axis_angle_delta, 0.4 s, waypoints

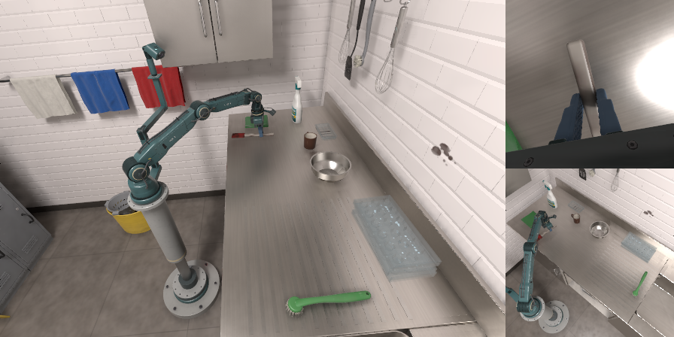R 552 378 953, 9 1 -100, -14 -99 -2, 19. Camera 478 -807 1647, 1 78 -62, 100 -6 -7

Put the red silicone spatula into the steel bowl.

position: 0.0 0.0 2.2; rotation: -0.01 0.98 0.22 0.1; gripper: 0.0
